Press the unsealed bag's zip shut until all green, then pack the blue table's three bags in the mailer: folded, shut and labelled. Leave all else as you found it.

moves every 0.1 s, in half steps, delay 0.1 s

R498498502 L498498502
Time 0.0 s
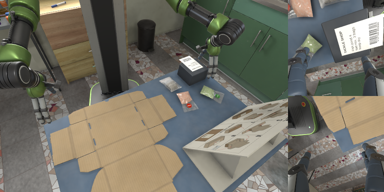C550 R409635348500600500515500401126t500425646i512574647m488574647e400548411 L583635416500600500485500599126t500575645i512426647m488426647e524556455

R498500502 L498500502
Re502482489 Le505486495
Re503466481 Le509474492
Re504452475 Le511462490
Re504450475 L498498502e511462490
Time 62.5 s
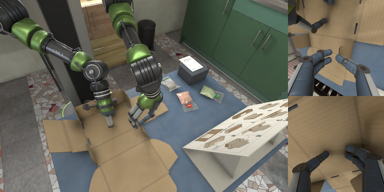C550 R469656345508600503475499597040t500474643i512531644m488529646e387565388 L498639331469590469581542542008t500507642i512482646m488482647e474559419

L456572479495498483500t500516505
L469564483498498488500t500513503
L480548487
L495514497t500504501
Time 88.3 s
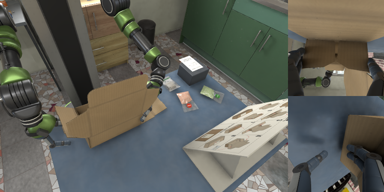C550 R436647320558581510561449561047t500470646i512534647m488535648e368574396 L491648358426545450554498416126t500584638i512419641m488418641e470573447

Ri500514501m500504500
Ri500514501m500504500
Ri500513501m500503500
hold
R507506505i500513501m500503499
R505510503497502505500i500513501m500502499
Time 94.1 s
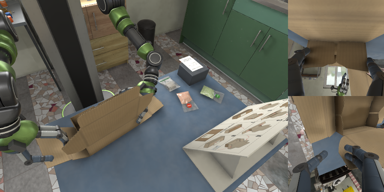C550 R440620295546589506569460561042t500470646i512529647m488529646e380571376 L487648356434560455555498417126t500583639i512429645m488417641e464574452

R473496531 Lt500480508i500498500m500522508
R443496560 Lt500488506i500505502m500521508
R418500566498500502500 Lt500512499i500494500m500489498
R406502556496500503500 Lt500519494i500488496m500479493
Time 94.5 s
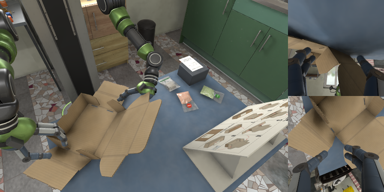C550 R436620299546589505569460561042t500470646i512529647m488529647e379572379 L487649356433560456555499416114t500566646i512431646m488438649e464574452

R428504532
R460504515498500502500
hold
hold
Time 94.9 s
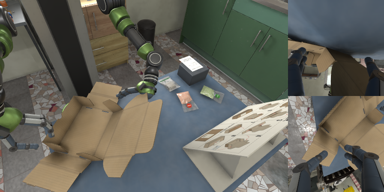C550 R425620305545589504569462561042t500470646i512529647m488529647e372574389 L487649356433560456554499416126t500582641i512419642m488419642e464574452

Lt500501500
hold
Rt500502500i500498500m500498500 Lt500503498i500497498m500497498
R493504519504516499500t500505500i500495500m500494500 L514496514t500506496i500494496m500494496
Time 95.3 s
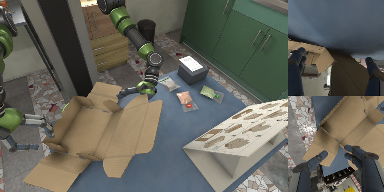C550 R425621305544589504570463561042t500470646i512529647m488529647e372574389 L487649356433560456554499416126t500583641i512418642m488418642e464574452

R486514541510538500500t500505500i500495500 L539494530
R480522562516558501500t500505500i500495500m500494500 L562492543
R477524573521566503500t500502499i500498499m500498499 L571492549502502502500
R476524575521568503500t500509497i500493498m500493498 L575488540507510505500
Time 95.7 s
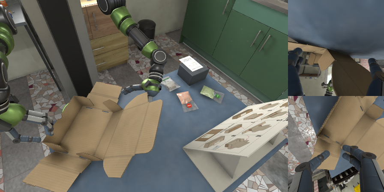C550 R423623311545589500581460542031t500476645i512524647m488523647e370574393 L494648361433560456554499416126t500589637i512413638m488412638e464574451

R478524575521568503500t500501500i500498500m500498500 L577486528513520508500
R477526573521568503500t500509497i500493498m500492498 L583482515520528513500
R479528568521566503500t500497502i500501501m500502501 L587482510525532514500
R483534557517554507500i500501501 L570482507520526513500
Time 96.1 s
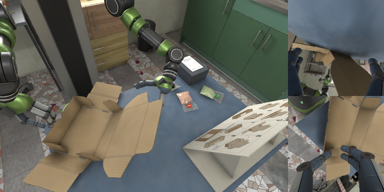C550 R419627323542591493591458502019t500482643i512519645m488517646e366574400 L507646366426559468545508411126t500589637i512412638m488412638e475573445

R491542542514540514500t500496502m500504501 L541486505
R498548525511524518500 L515492504507508503500
R502548512509512519500
R503538504507504515500
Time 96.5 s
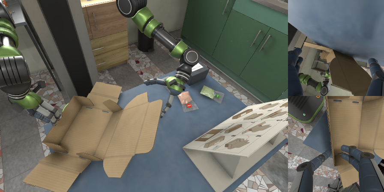C550 R418635330533594491592466478026t500478645i512521647m488521647e364573401 L514644367420557480536517408126t500589637i512412638m488412638e488569436

hold
hold
hold
hold
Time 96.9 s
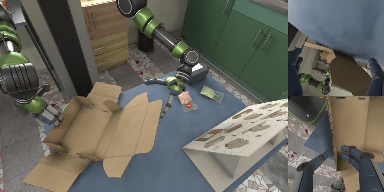C550 R418638330528596493593472477026t500478645i512521647m488521647e366574398 L514644367420557480535517408126t500589637i512412638m488412638e489568436

hold
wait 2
L496496503
hold
hold
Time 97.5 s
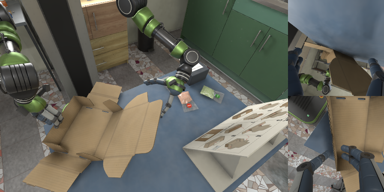C550 R418638330528596493593472477026t500478645i512521647m488521647e366574398 L514644367420557480535517408126t500589637i512412638m488412638e488569436

L498498502
hold
hold
R500518500498498498500t500501500i500499500
R502536498497498496500t500504499i500497499m500497499
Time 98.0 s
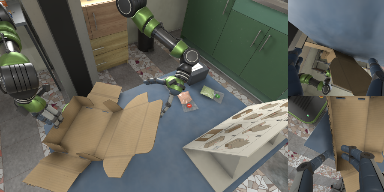C550 R418638330528596493593472477026t500478645i512521647m488521647e366574398 L514643367420557480535517408126t500589637i512412638m488412638e488569436

R500542498499498496500t500503500i500497500m500497500
R500534498499498496500t500505500i500495500m500496500
Rm500496500
R500508500t500504500i500495500m500496500
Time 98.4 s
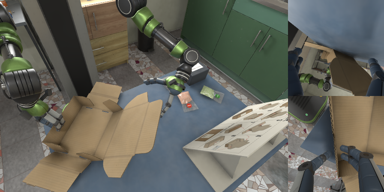C550 R418644330529595493593470478019t500482645i512518646m488518646e366574398 L514643367420557480535517408126t500589637i512412638m488412638e488569436

Rt500505500i500495500m500496500
Ri500495500m500496500
R500498502t500505500i500495500m500496500
R503498506500504500500t500505500i500495500m500496500
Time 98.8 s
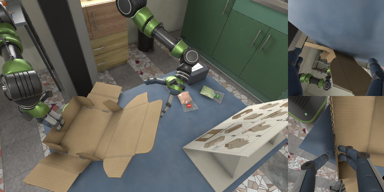C550 R418645329530595493593469479009t500487645i512512647m488514646e367574398 L514643367420557480535517408126t500589637i512412638m488412638e488569436

R511498516500512500500t500505500i500495500m500496500
R519500527500520500500t500505500i500495500m500496500
R526500534500526500500t500499500i500499500m500496500
R528500538500528500500i500500499m500495500
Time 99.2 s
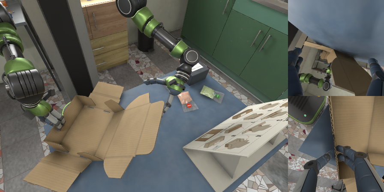C550 R420645331529595491591469474001t500491646i512508647m488510646e366574398 L514643367420557480535517408126t500589637i512412638m488412638e488569436

R530500538500528500500t500506498i500495498m500497499
R530500538500528500500t500513495i500491497m500495498
R530500538500530500500t500516493i500489496m500493496
R530500538502530498500i500489495m500491495
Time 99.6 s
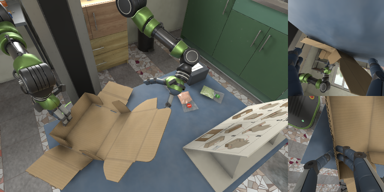C550 R425645337527595486586470459000t500492646i512507647m488508647e365574399 L514643367420557480535517408126t500589637i512412638m488412638e488569436

R530500538502530498500
R530498538502528498500
R530498538500528500500
R530498538500528500500
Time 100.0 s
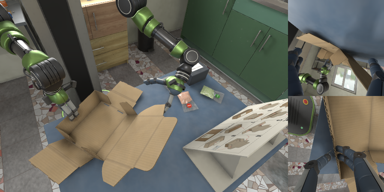C550 R430645343525595482577469445000t500493645i512507647m488509646e364574398 L514643367420557480535517408126t500589637i512412638m488412638e488569436

R530500536500528500500
R530500536500528500500
R530500536500530498500
R530498538502530498500
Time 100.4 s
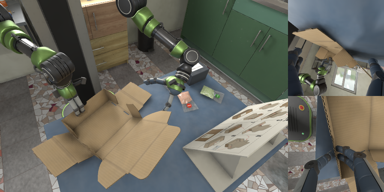C550 R436645349521595478567469433000t500493645i512506646m488509646e365574397 L514643367420557480535517408126t500589637i512412638m488412638e488569436

R530498538502530498500
R530498538502528500500
R530500536500528500500
R527500532500524500500
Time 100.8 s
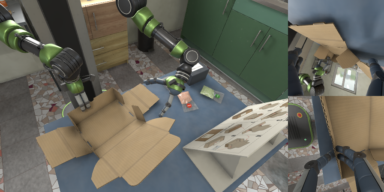C550 R441645355517595475554469422000t500493645i512506646m488509646e366574396 L514643367420557480535517408126t500589637i512412638m488412638e488569436

R518500521500516500500
hold
R499498504500496500500
R498498502500488498500
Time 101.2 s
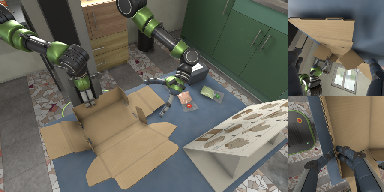C550 R445645359514595473546469416000t500493645i512506646m488509646e367574395 L514643367420557480535517408126t500589637i512412638m488412638e488569436

R498498500500486498500
R498500500
hold
hold
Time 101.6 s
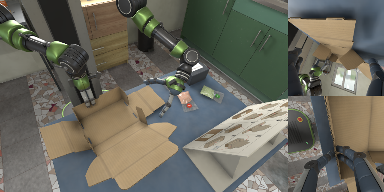C550 R445645359517595474550469419000t500493645i512507647m488509646e367574396 L514643367420557480535517408126t500589637i512412638m488412638e488569436

hold
Rt500509496i500491496m500492497
Rt500503499i500497499m500497499
Rt500499500i500501500m500501500
Rt500498500i500502500m500502500
Rt500497500i500503500m500503500
Rt500496500i500504500m500504500
Rt500487500i500512500m500512500
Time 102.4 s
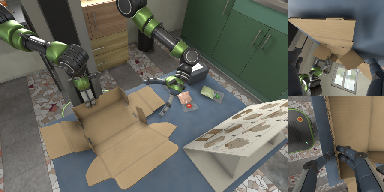C550 R445645359517595474551469420004t500490646i512510647m488511646e367574396 L514643367420557480535517408126t500589637i512412638m488412638e488569436

Rt500480500i500519500m500520500
Rt500475500i500525500m500526500
Rt500474500i500527500m500528500
Rt500473500i500528500m500528500
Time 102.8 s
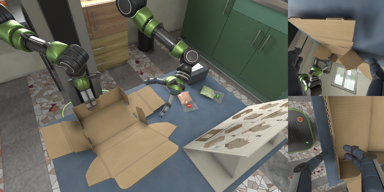C550 R445645359517595474551469420048t500467646i512531647m488533647e367574396 L514643367420557480535517408126t500589637i512412638m488412638e488569436

Rt500478500i500523500m500522500
Rt500486499i500515499m500512499
hold
R498498502
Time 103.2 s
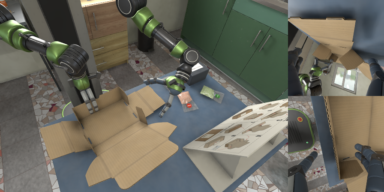C550 R445645359517595474551469420097t500442646i512556647m488557647e367574396 L514643367420557480535517408126t500589637i512412638m488412638e488569436

R496492503m500501500
R495482505500498500500
R491458509500494500500
R492440511497484496500
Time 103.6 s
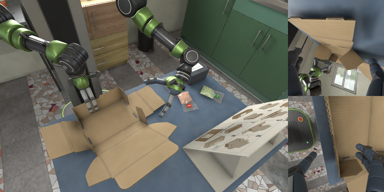C550 R444644360517595474551469420100t500441645i512558647m488558646e366574396 L514643367420557480535517408126t500589637i512412638m488412638e488569436

R494438511494462487500
R499452506490436475500
R506474501486408464500
R511486494483388460500
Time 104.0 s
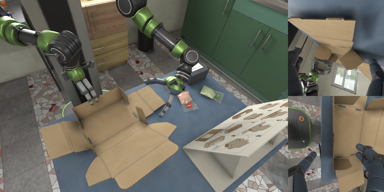C550 R444635361531592476566461435100t500441645i512558646m488558646e361573398 L514643367420557480535517408126t500589637i512412638m488412638e488569436

R515494492479376461500
R519496491474370468500
R519498493470368475500
R521498493467368481500
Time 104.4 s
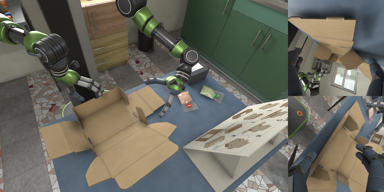C550 R448633360560580500580440496100t500441645i512558646m488558646e355572403 L514643367420557480535517408126t500589637i512412638m488412638e488569436

R521496493462368488500
R523494492459368495500
R523494494454370501500
R526494496450372506500
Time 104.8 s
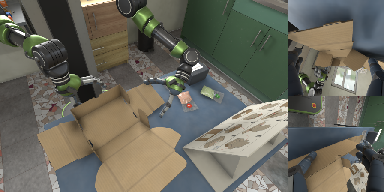C550 R452633359554579528552442563100t500441645i512558646m488558646e358573402 L514643367420557480535517408126t500589637i512412638m488412638e488569436

R526494496447374513500
R526494498444376517500
R526494500439380524500
R525496502437384526500
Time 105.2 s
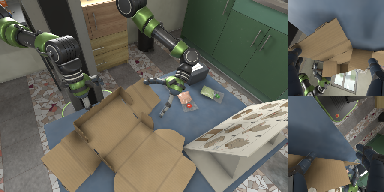C550 R456632359524592531494469595100t500441645i512558646m488558646e364574397 L514643367420557480535517408126t500589637i512412638m488412638e488569436

R523508502445402525500
R516522501457424519500 Li500499499
R510544500474456512500
R504560501t500498500
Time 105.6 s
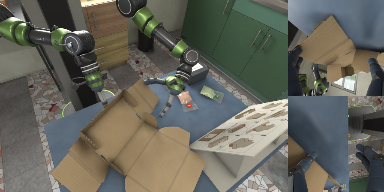C550 R459634358499600507446493584099t500442646i512558646m488558646e368574395 L514643367420557481535518408126t500589637i512414639m488412638e488569436

R500572502496494501500
R498572500t500498500
R496560501t500498500
R496544501t500499500
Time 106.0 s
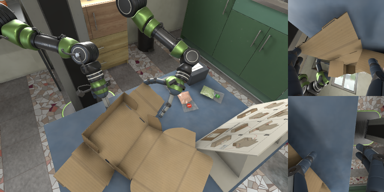C550 R460646358497600504441495581101t500441646i512558646m488558646e369574395 L514643367420557480535517408126t500589637i512412637m488412638e488569436

R496524501
Rt500501500
hold
R498502502
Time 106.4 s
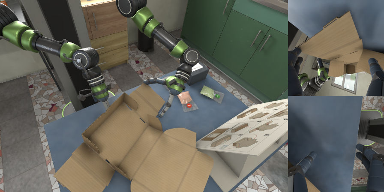C550 R460650358498600504442496581101t500440646i512558646m488558646e370574394 L514643367420557480535517408126t500589637i512412637m488412638e488569436

R498514502
R498528502 L496500501
R498540500 L491504495500498498500
R498540500t500504500i500495500m500495500 L484510490
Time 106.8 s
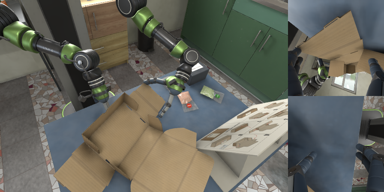C550 R460653358498600504442495581100t500441646i512558646m488558646e370574394 L514644367420557480535517408126t500589637i512412637m488412638e488569436

R500528498502500502500t500511500i500488500m500487500 L475518482502494498500
R501516496t500512500i500488500 L466526477502494498500
R501514496507500505500t500509500i500496500m500496500 L461532472504492497500i500501501
R499512496509498507500t500513500i500494500m500494500 L463532470503492495500
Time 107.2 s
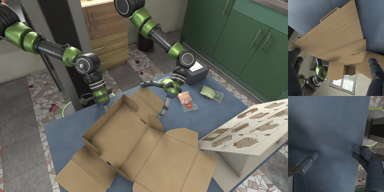C550 R460656357499600503442497581084t500446645i512548646m488547646e372574394 L510647364422558479538518409126t500589637i512411637m488412638e486569436

R500512498511498508500t500526499i500483499m500483499 L465528471501492496500
R500510498512498510500t500538494i500472496m500472496 L470524477501492496500
R498512498512500510500t500540492i500472495m500472495 L480516487500494498500
R496510499511500508500t500492502i500510501m500510501 Li500502501
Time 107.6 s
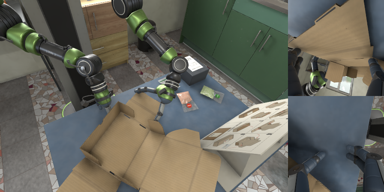C550 R462656356496600506442493581038t500472642i512528645m488528644e374574393 L505652359424560477542519411126t500589637i512411638m488412638e484570435

R499502496509500507500t500472505 Li500501500
R501500496507500505500t500463506
R501506494507500505500t500464503
Rt500467501 Li500499500
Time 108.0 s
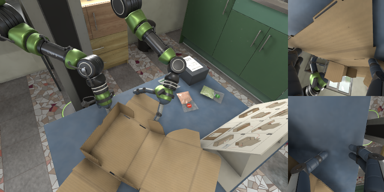C550 R462655356493599510442488581056t500469644i512541647m488541646e377573392 L504652359424560475543518412126t500589637i512413638m488412638e483570436

Rt500468500
R499516496t500472499
Rt500475498 L500500498
Rt500479498
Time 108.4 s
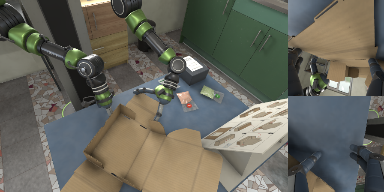C550 R462655355494599510442489581074t500452646i512542646m488542646e378573392 L504652359424560476543518412126t500589637i512412638m488412638e483570435

Rt500484498
Rt500488499
Rt500491499 Li500499499
Rt500493499
Rt500495500
Rt500496500
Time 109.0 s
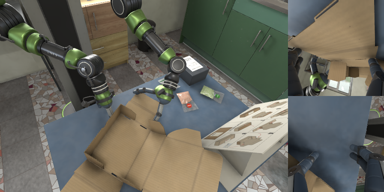C550 R462655355495599509442490581079t500447645i512542646m488543646e377573392 L504652359424560476543518412126t500589637i512412638m488412638e483570436

R496516499t500498500
Rt500499501
Rt500500501
Rt500501501
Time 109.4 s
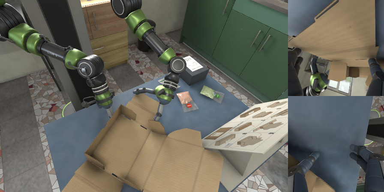C550 R463655355495599509442490581077t500449645i512542646m488543646e377573392 L504652359424560476543518412126t500589637i512412637m488412638e483570436

Rt500502501
R492504503t500503501
R491482506t500504501 Li500499500
R485452508507500507500t500505501
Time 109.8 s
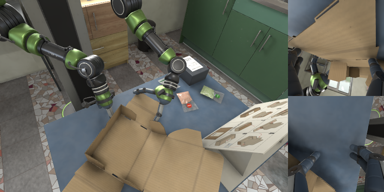C550 R463655355494599509442489581076t500449646i512543646m488543646e378573392 L504652359424560476543518412126t500589637i512412637m488412638e483570436

R482416511t500502500i500504500m500504500 Li500500501
R480388513t500498499i500505500m500505500 Li500501501
R484370511i500505500m500505500
R495376497500498500500 Li500501500
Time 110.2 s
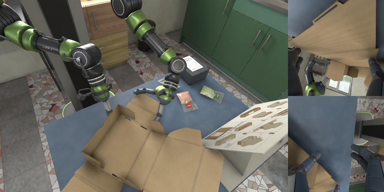C550 R460641356492599512442486580077t500452646i512546647m488546646e374574393 L504652359424560476543518412126t500589637i512411638m488412638e483570436

R512392476
R530426447496496499500
R548458421493494497500
R559484403491492493500
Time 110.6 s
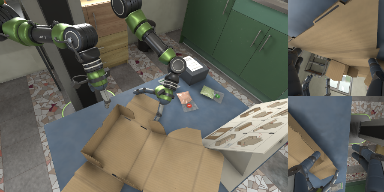C550 R462624351493599510441487580080t500451645i512548647m488548646e375574392 L504652359424560475543518412126t500589637i512412638m488412638e483570436

R564496394491492493500
R566498392491492491500
R565498390491492491500
R562504395491492491500
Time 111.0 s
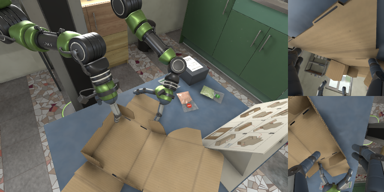C550 R474623334496600505437493577080t500451645i512548647m488548646e387572385 L504652359424560475543518412126t500589637i512412638m488412638e483570436

R557514404491492491500
R543540428
R525568455
R509594482498498498500
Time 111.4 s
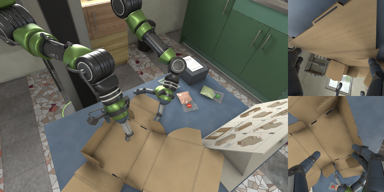C550 R483627318499600501434499575080t500451645i512548647m488548646e398568377 L504652359424560475543518412126t500589637i512412638m488412638e483570436

R501608496
R498602500
R496586503
R496566503
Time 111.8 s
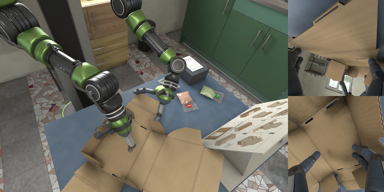C550 R484644317499600501433499574080t500451645i512548647m488548646e402566374 L504652359424560475543518412126t500589637i512412638m488412638e483570436

R498550500
R498542500 L503492506
R498536500 L510482513
R498528500 L522472521500502500500
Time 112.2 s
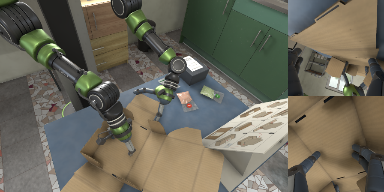C550 R484653317499600501433499574080t500451645i512548646m488548646e405564372 L504652359424560475543518412126t500589637i512412638m488412638e483570436

L533464529498504502500
L542464532497510505500
L548468533495514505500
L540476524497514505500
